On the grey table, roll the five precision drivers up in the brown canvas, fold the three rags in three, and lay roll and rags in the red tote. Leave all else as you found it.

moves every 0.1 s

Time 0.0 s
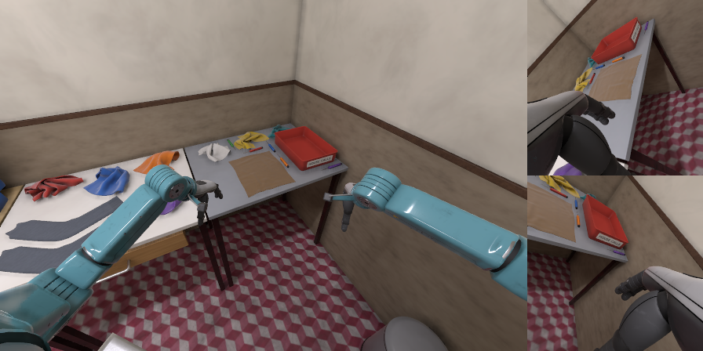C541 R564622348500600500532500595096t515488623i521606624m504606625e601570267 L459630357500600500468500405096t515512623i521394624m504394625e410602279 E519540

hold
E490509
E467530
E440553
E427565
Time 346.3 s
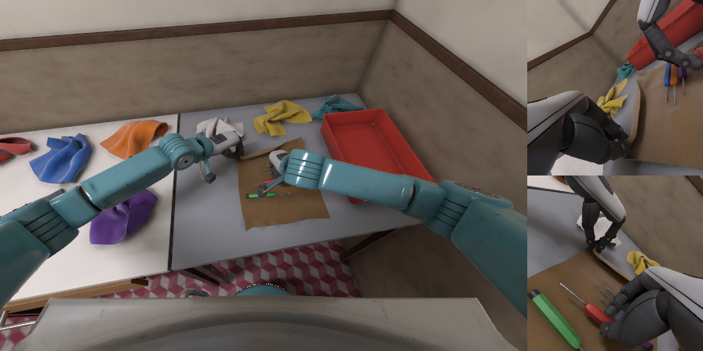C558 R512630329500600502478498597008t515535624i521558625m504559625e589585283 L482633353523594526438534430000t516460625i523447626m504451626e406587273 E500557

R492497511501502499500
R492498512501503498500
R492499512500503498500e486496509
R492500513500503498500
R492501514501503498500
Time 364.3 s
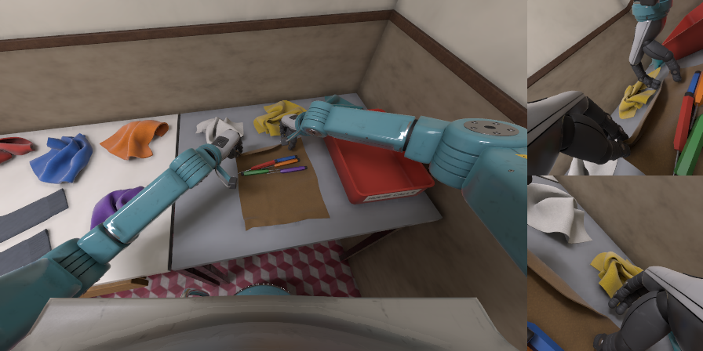C558 R523634369498600505468495595040t515519624i521574625m504575625e584564298 L482627351514591539469541414000t516461625i523447626m504451626e416602260 E500557

hold
hold
hold
hold
hold
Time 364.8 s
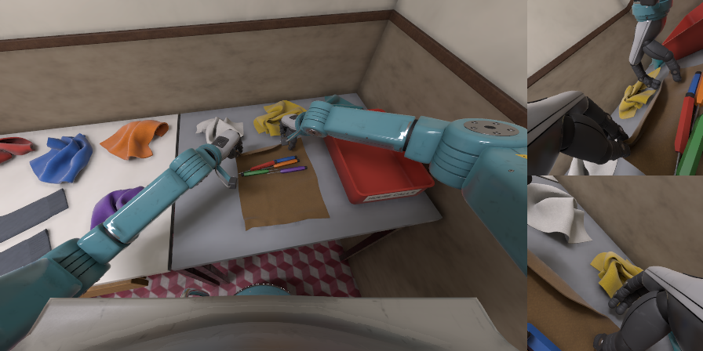C558 R523634369498600505468495595040t515519624i521574625m504575625e584564298 L482627351514591539469541414000t516461625i523447626m504451626e416602260 E500557

hold
hold
hold
hold
hold
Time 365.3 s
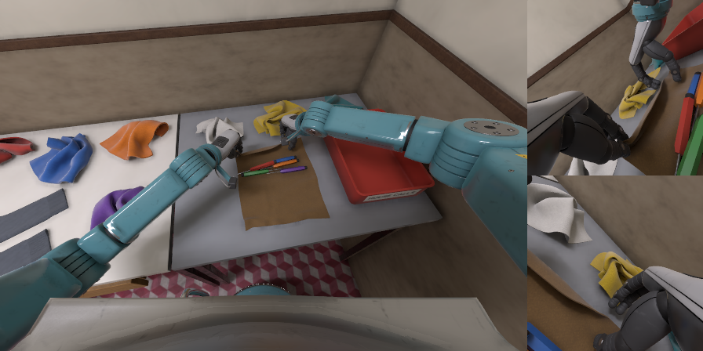C558 R523634369498600505468495595040t515519624i521574625m504575625e584564298 L482627351514591539469541414000t516461625i523447626m504451626e416602260 E500557

hold
hold
hold
hold
hold
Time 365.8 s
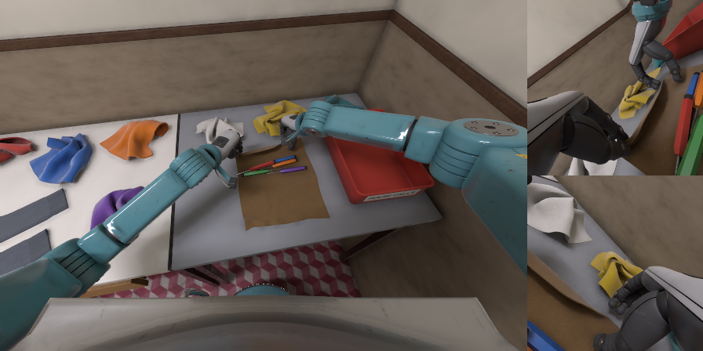C558 R523634369498600505468495595040t515519624i521574625m504575625e584564298 L482627351514591539469541414000t516461625i523447626m504451626e416602260 E500557

R500493498 L500502501499502500500
R500485496t500504500i500498500m500499500e507489502 L500505503498504501500
R500479494t500502500m500498500 L499507504498507501500
R499479492t500502500m500499500 L500508505498509501500
R495486487499500499500t500506499i500496500m500497500 L499510505497509501500
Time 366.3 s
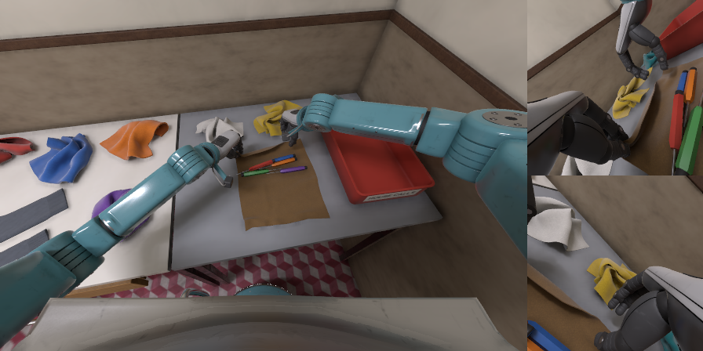C558 R523626366498600505468494595037t515521624i521573625m504574625e588559298 L482629352516592535461538416000t516461625i523447626m504451626e413598263 E500557

R490495482498499498500t500504500m500496500 L499510506497509501500
R482499478498499498500m500495500 L499508505498507501500
R476500475497499497500t500502500i500498500m500499500 L499505504498505501500
R474501474498499497500t500501500m500499500 L500503502499503500500
R475502476499499497500t500502500e485501505
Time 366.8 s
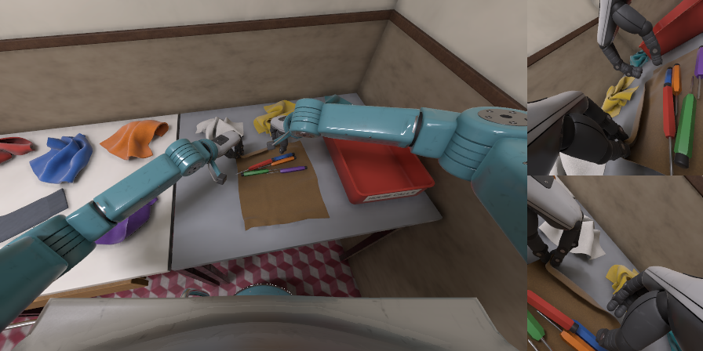C558 R515625356502600502467499594028t515526624i521569625m504570625e585560299 L481633354518594529451534420000t516461625i523447626m504451626e411594268 E500557

R478506479499500497500t500505499i500497499m500497499
R482509483500500497500t500501500i501500500m500499500
R486511487t500503499i500497500m500499500
R489509491501500499500t500497501i500501501
R494505495
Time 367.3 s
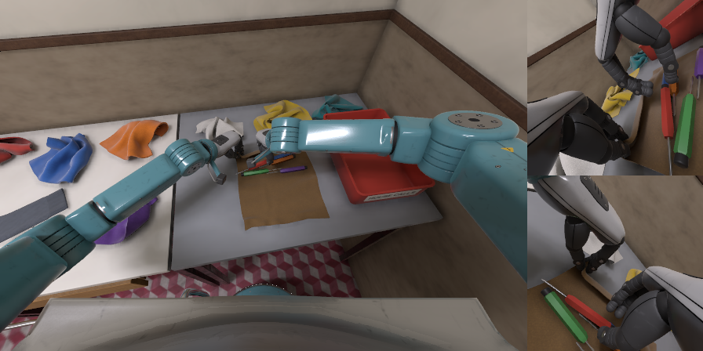C558 R505629346506600502466500594023t515529624i521566625m504568625e578562300 L482633354518594529451534420000t516461625i523447626m504451626e411594268 E500557

R498502498i500501500
Rt500499500
hold
hold
hold
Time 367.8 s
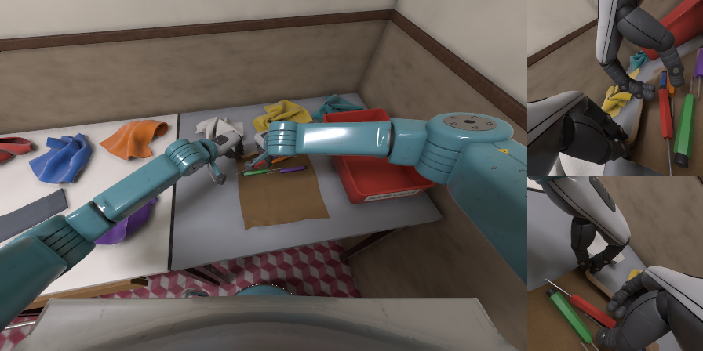C558 R504629345506600503466500594026t515526624i521567625m504568625e578563300 L482633354518594529451535420000t516461625i523447626m504451626e411594268 E500557

hold
hold
hold
hold
hold
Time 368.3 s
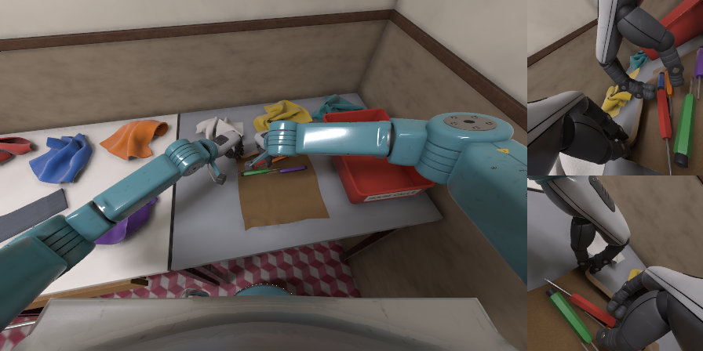C558 R504629345506600503466500594026t515526624i521567625m504568625e578563300 L482633354518594529451534420000t516461625i523447626m504451626e411594268 E500557

hold
R498500502500497498500 L499500500497503497500
R496501503501495497500t500499500i500501500 L499500500495506493500t500486495
R494502504502493496500 L498500501494506491500m501505497
R494503505502492496500i500501500m500501500 L498500501494506491500t500487495i498512495
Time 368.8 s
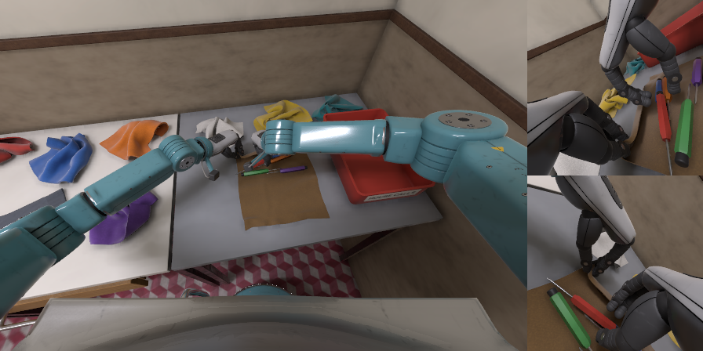C558 R503630347511599505459500591027t515526624i521568625m504568625e576562300 L482633354529593521449534421000t516461625i523448626m504451626e407590271 E500557

R495505504501494497500t500499500i500501500 L498500501494506491500i498512496
R496508503 L498500502495506492500
R497511502 L499500501497504495500
R499512501
R500508500 Lt500486496i497510496
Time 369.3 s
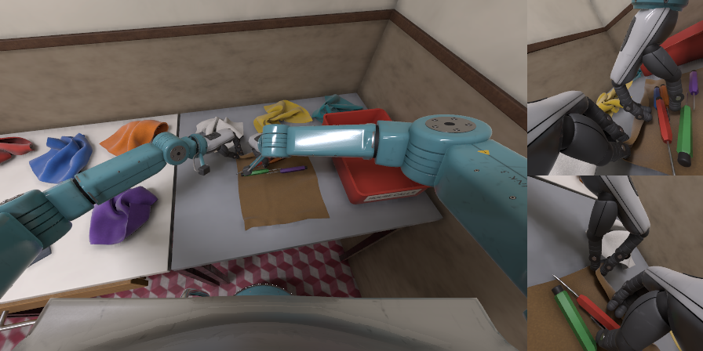C558 R501635348512599506456500590029t515525624i521569625m504569625e573564300 L481633354539591514446534423000t516462625i523449626m505452626e404583275 E500557

R500503500 L500500500
hold
R500500500500499500500t500503500i500498500m500498500
R500500500m500499500
Rt501508498i500496499m500498499
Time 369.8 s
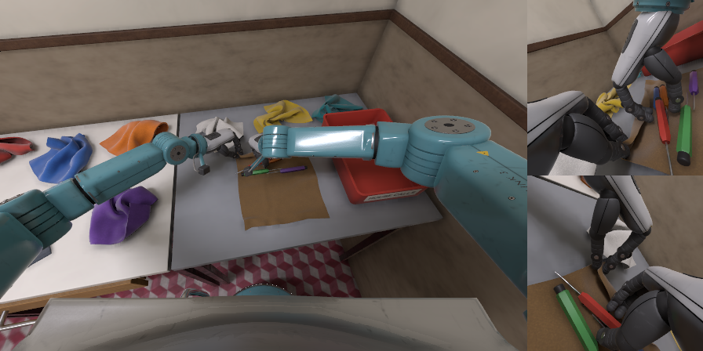C558 R501635348512599506455500589025t515527624i521567625m504568625e573564300 L481633354539591513446534423000t515461625i521448626m505451626e404583276 E500557

Rt500501500i500499500m500500501
Rt500504499i500498500m500499500
Rt499498501i500500501m500499501
Rt500499500m500499500
Rt500503500i500498500m500498500
Rt500501500m500498500
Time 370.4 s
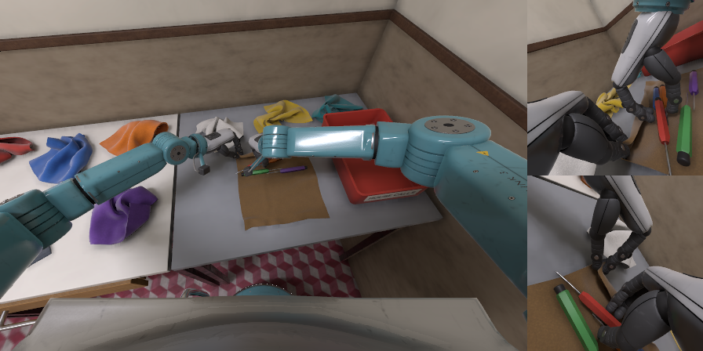C558 R501635348512599506455500589020t515531624i521565626m504566625e573565300 L481633354539591513446534423000t515461625i521448626m505451626e404583276 E500557

Rm500499500
Rt500504499i500495499m500498499
Rt500502500i500497500m500496500
Rm500499500
Rt500498501m500499501
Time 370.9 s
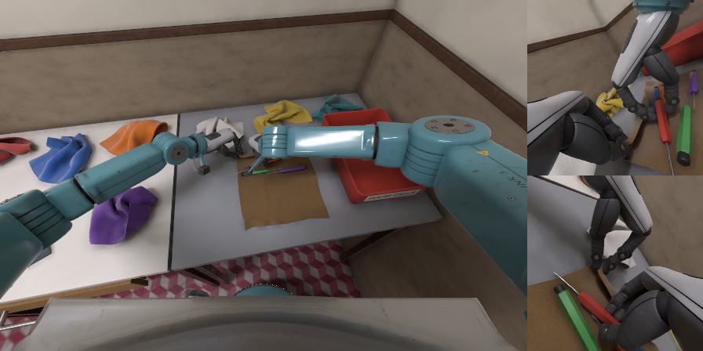C558 R501635348512599506455500589014t515533624i521561625m504563625e573564300 L481633354539591513446534423000t515461625i521448626m505451626e404583276 E500557

Rt500499500i500499500
Rt500504499i500496499m500498499
Rt500506499i500495499m500497499
Rt501508498i500495498m500497498
hold
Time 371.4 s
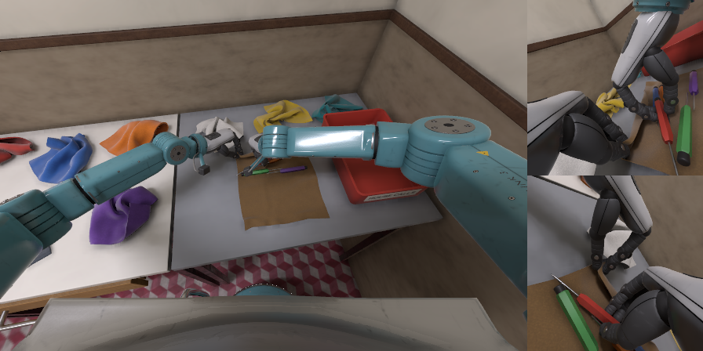C558 R501635348512599506455500589010t515534624i521559625m504561624e573564300 L481633354539591513446534423000t515461625i521448626m505451626e404583276 E500557

Rt501507498i500495498m500498499
Rm500498500
hold
hold
hold
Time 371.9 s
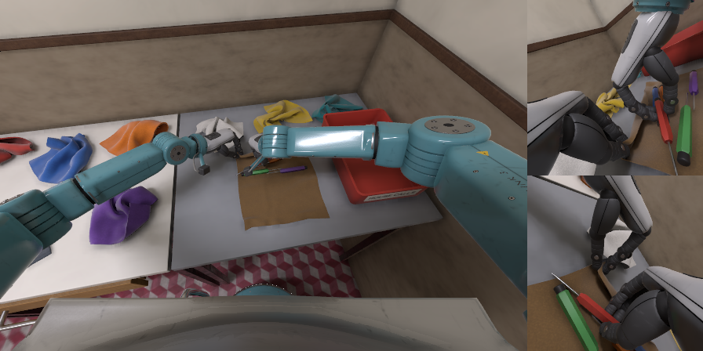C558 R501635348512599506455500589010t515535624i521559625m504560625e573565300 L481633354539591513446534423000t515461625i521448626m505451626e404583276 E500557

R500499500
R500496499
R501492499500499501500e504492502
R502490499
R502489500499499501500
